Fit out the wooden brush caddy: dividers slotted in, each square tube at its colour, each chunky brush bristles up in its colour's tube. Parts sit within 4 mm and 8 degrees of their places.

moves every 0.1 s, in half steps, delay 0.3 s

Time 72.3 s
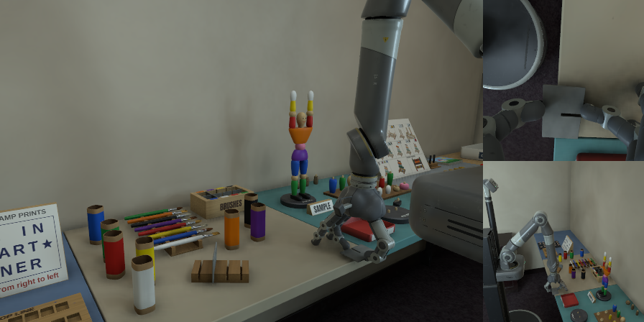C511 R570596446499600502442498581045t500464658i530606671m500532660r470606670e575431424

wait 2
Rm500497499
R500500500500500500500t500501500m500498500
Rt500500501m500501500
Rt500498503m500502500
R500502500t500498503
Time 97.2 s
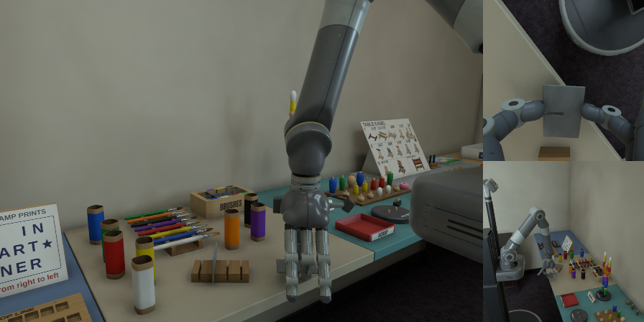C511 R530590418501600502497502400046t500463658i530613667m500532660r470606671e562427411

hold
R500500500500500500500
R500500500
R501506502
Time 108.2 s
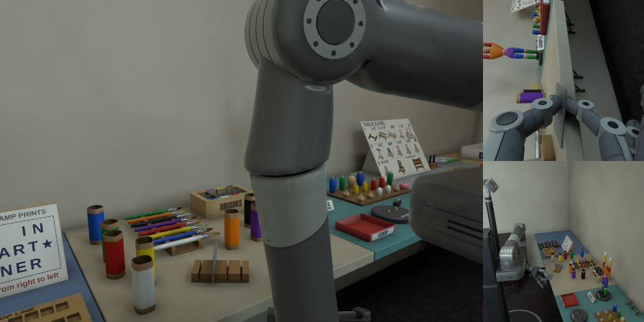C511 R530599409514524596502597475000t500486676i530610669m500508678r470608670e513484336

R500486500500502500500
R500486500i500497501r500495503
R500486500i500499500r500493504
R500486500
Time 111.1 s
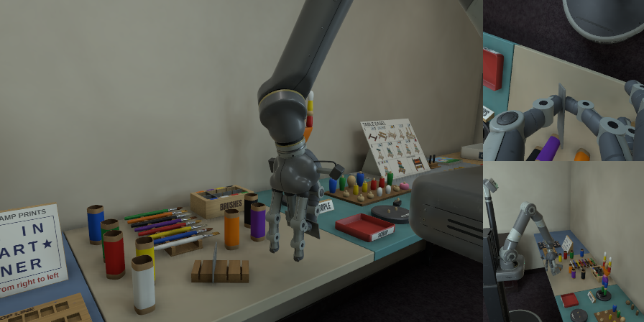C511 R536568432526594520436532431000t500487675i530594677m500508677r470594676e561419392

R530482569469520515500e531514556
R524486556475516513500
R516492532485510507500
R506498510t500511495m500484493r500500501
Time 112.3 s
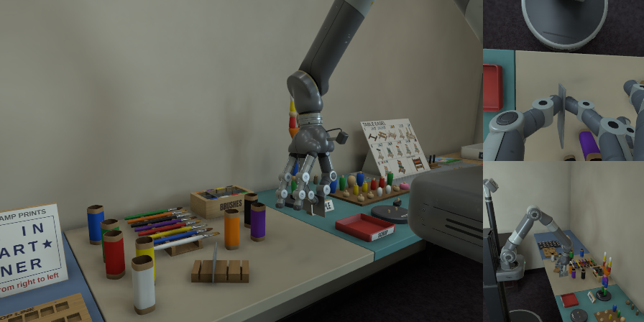C511 R545562455509598482417497444000t500487675i530593677m500509678r470594677e576421413

B555500501
B551500500
B542500500
B530500500
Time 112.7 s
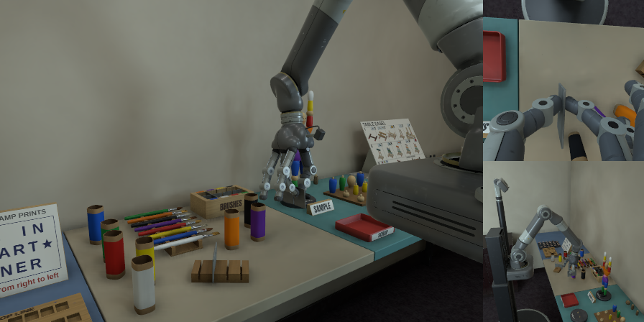C511 R536562472509598482418497443000t500487675i530594677m500509678r470594677e567421429

B515500500
hold
hold
hold
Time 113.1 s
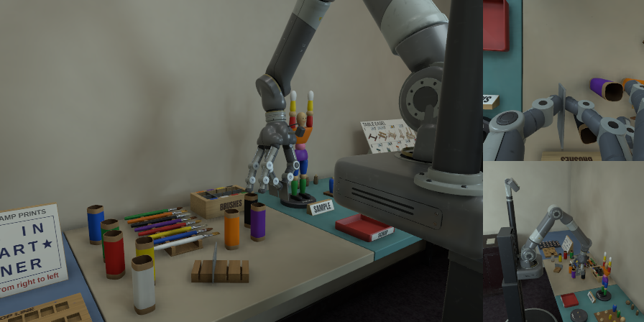C511 R527562490509598481418497443000t500487675i530594677m500509678r470594677e558421446

hold
hold
hold
R485500521
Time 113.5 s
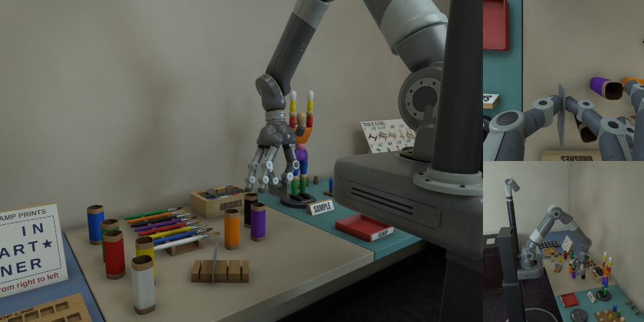C511 R527562489509598481418497443000t500487675i530594677m500509678r470594677e558421447

R467500545499500503500
R447500572496500505500
R432502594497500507500
R425506605495500508500t500507497m500492497r500500499
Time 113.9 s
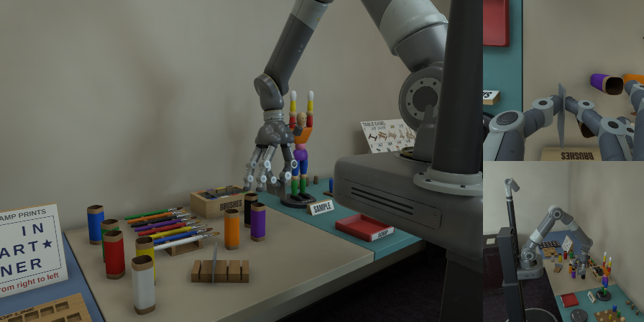C511 R526562491509598482418497443000t500487675i530594677m500509678r470594677e557422448

R423506606495502508500t500508497m500490496
R427506601496502509500t500509496m500488495
R432508591498500508500t500511495m500486494r500501500
R443510574499500506500t500512495m500484493
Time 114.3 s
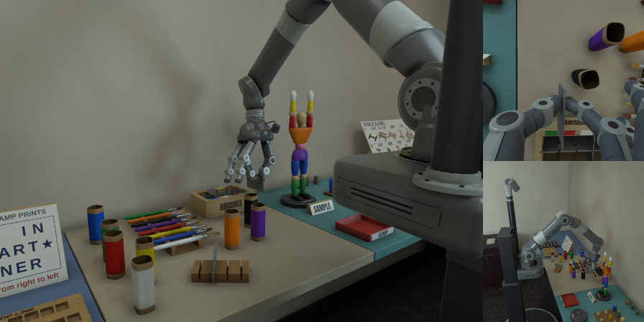C511 R509562513504597478418491444000t500487675i530594677m500509678r470593677e552434461

R458510557500500504500t500513494m500483492
R477506534
R491502513m500482492
R498500501501500502500t500512495m500483493
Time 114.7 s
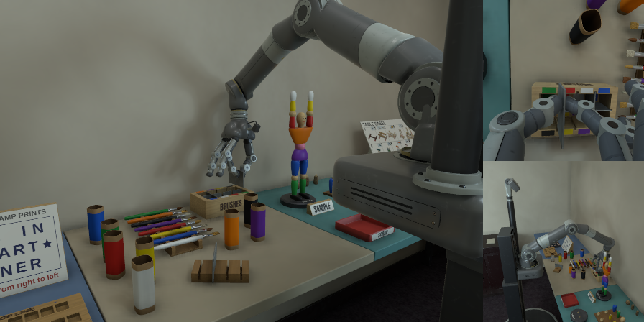C511 R497564530500597475418486444000t500487675i530594677m500508678r470595676e545453474

Rt500508497m500489496r500499500
Rt500505498m500494498
R494502494
R482504487m500493497
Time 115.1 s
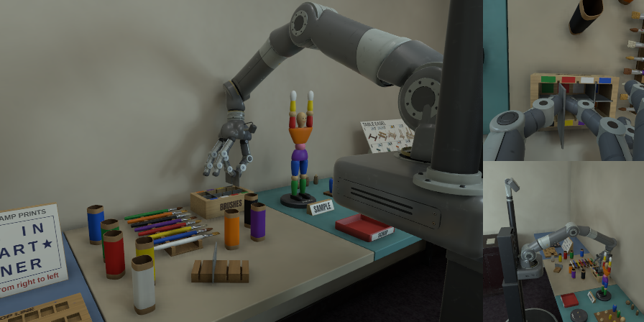C511 R493565535499597475418485444000t500487675i530594677m500508678r470595676e544458476

R475506483r500501500
R474508481500502500500
R474508481
R475506483
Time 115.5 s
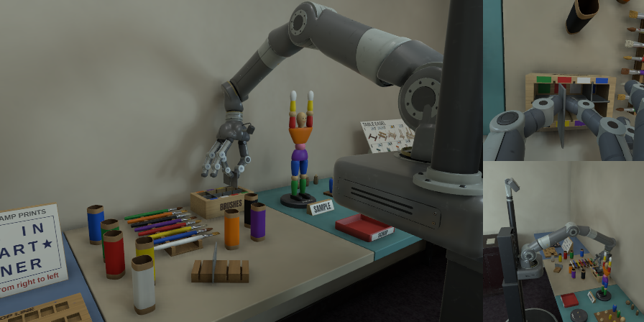C511 R491565533498597475418485444000t500487675i530594677m500509678r470594676e543458476

R482504487
R494502494
R500506500499500503500
R501514502
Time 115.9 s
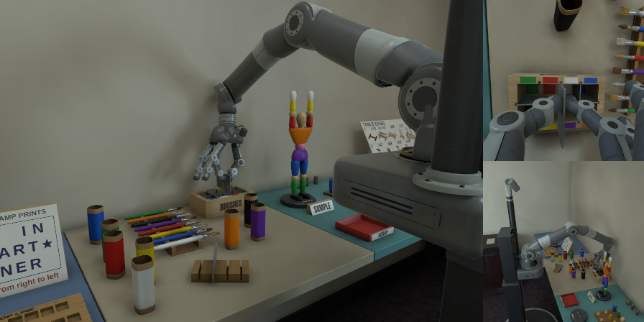C511 R485567529498597475418485445000t500487675i530594677m500509678r470595676e540459474

R500524500500500500500
R500530500
R500534500e492516503
R503538501499500503500e493518504
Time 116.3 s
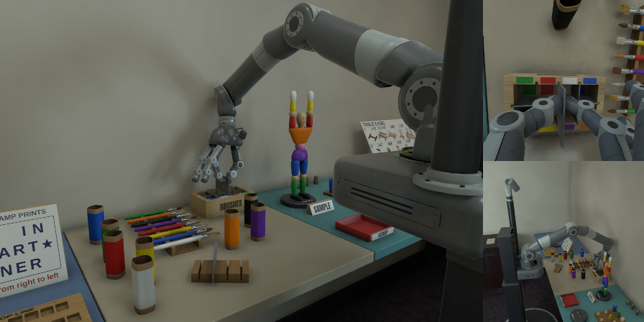C511 R485570529497597475418484445000t500487675i530594677m500509678r470595676e540459474

R503536501495502508500e507520515
R504528502491504513500
R504526502491504515500
R500524500491502513500
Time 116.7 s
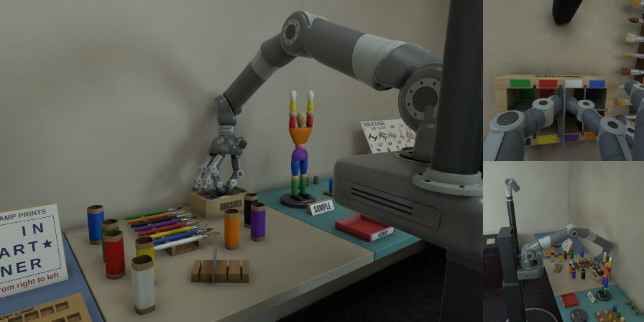C511 R485578529496597474418482445000t500487675i530594677m500509678r470595676e539463476

R500518500495502508500
hold
hold
hold
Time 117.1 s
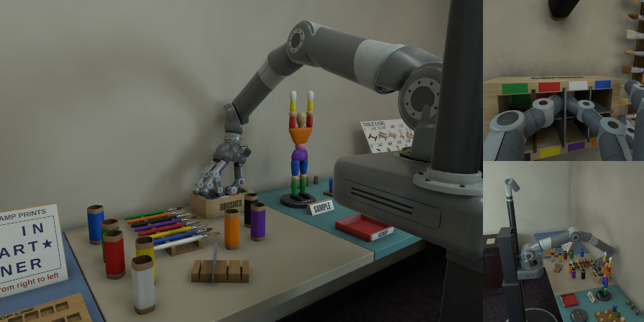C511 R485582529488594469419472449000t500487675i530594677m500509678r470595676e543468480

Rt500503499m500496499
Rt500499500m500501500
Rt500498500m500502500
Rt500497500m500503500
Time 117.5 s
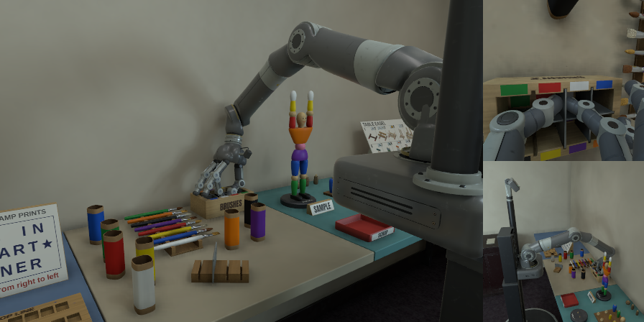C511 R485584529486594468419471449000t500487675i530594677m500509678r470595676e544469481

Rt500496500m500504500
Rt500495500i500511494m500505500r500511494
Rt500498500i500517491r500519489
Rt500499500i500517490r500520488
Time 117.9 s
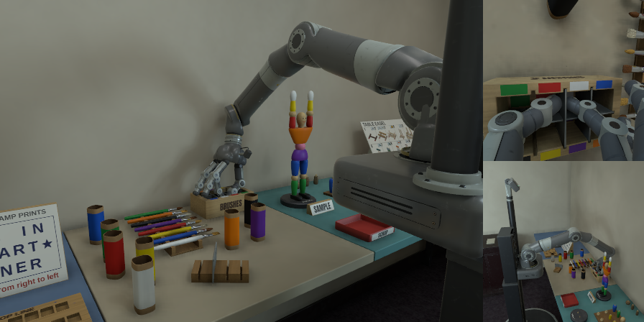C511 R485583529486594468419471449004t500485675i530594677m500512679r470595676e544469481

Ri500516489r500518488
Ri500514489r500511492
R500486500i500511492m500500499r500508494
R502468499
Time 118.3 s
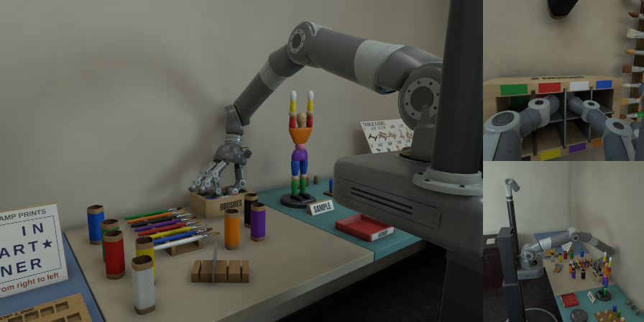C511 R485583529486594468419471449011t500482676i530611668m500516679r470614665e544469481

R501458487500510500500i500503498
R501460471502526499500i500501499r500501499
R500464452502542496500
R501468435502554496500i500501499
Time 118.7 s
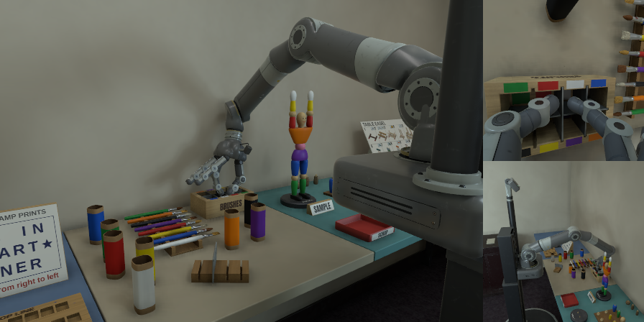C511 R485580529486594469419471449011t500482676i530624658m500516678r470624658e544466480

R501474428505560497500i500503497
R502478430504564495500
R502482432503564493500
R500486433503564493500
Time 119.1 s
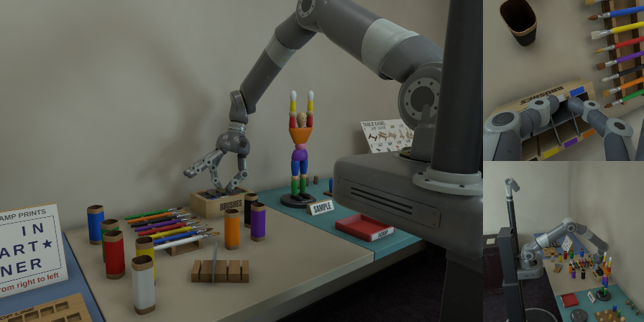C511 R485572519479595475407473475011t500482676i530622659m500516678r470624657e547449472

R500488436501564494500
R499488439501564494500
R500490441500566493500e468466416
R498492442500566493500
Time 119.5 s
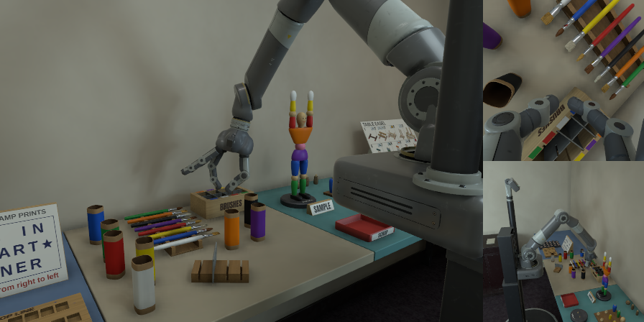C511 R485568502474596492407477529011t500482676i530622659m500516678r470625657e547432456

R497492443498562494500
R497492447498560494500
R498494449497560492500
R497496447496560493500
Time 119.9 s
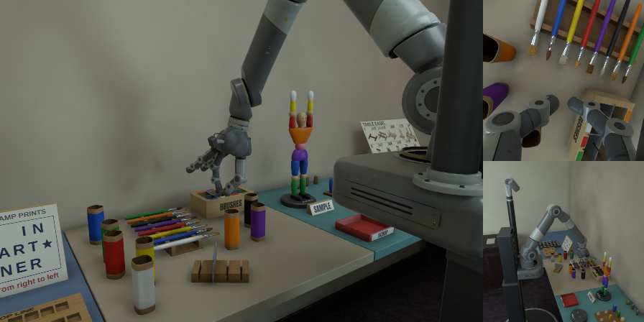C511 R485566489478597505432481571011t500482676i530622659m500516678r470625657e541424438

R497496447497562495500
R500496448497564495500
R498496444494564494500
R496498446494564494500
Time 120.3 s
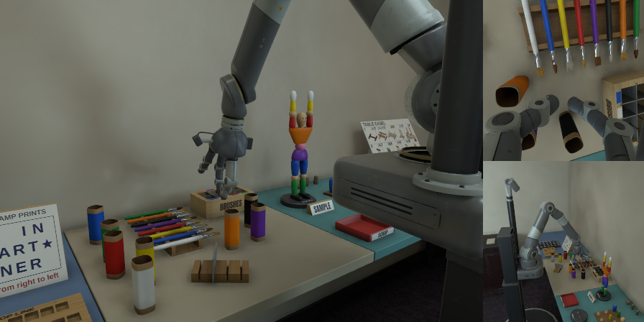C511 R485565478486598511471485595011t500482676i530622659m500516678r470625657e535422421

R499500446495564496500
R499500443493566497500e476516430
R498500442494566499500
R497502443494564499500
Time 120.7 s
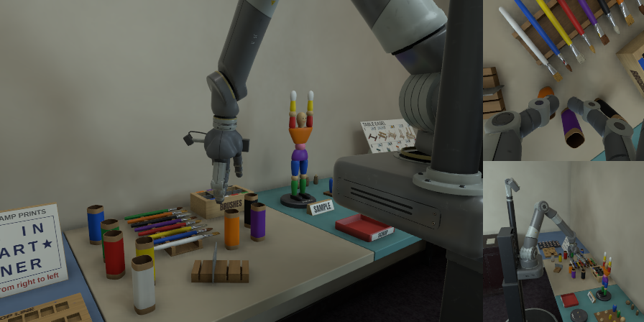C511 R485564466495599512520489597011t500482676i530622659m500516678r470625657e529423405

R498504442493564500500
R500506441494564502500
R500508436494564502500
R500512433492564503500
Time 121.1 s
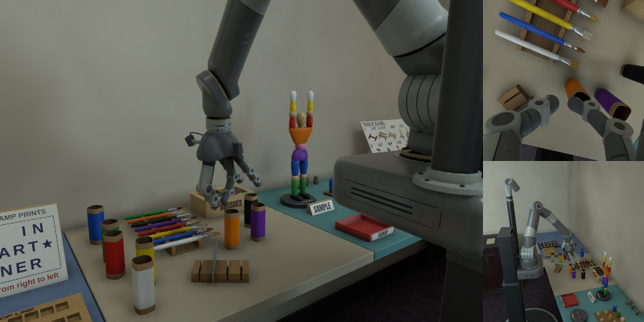C511 R485564453501600509565493575011t500482676i530622659m500516678r470625657e525426390

R500520436495562503500
R500526441495556503500
R499532451495546503500
R502536470497536502500
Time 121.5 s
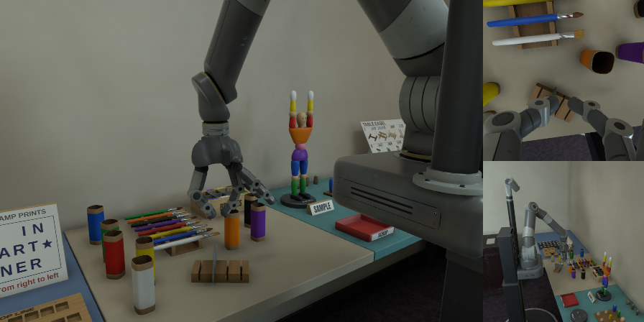C511 R485566438502600503594497535011t500482676i530622659m500516678r470625657e525429378

R500530486498524501500
R501516494
R502504499501502502500
hold
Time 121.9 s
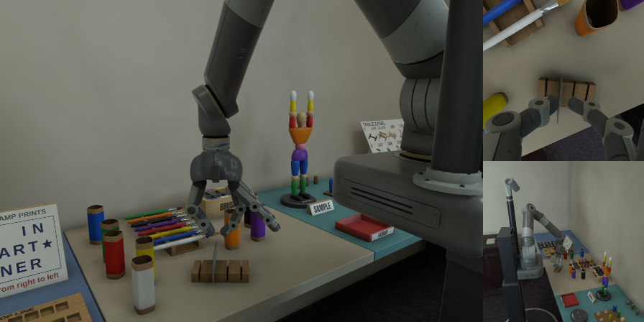C511 R485574429501600500600499502011t500482676i530622659m500516678r470625657e522434370

hold
R496516500497500499500
R494534502497502499500
R496538500500502500500
